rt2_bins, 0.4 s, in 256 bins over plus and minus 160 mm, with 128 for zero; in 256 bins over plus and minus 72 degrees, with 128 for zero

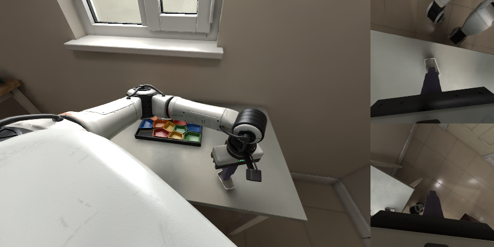R 430 -330 262, 1 0 -100, -59 -81 0, 0. L 386 79 30, 0 0 -100, -77 64 0, 0. Base. Head 40 46. Camera 132 52 516, 53 45 -72, 64 -77 0

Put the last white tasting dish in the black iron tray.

0 128 128 128 128 128 128 255 128 128 125 128 128 128 255 128 128 128 128 128
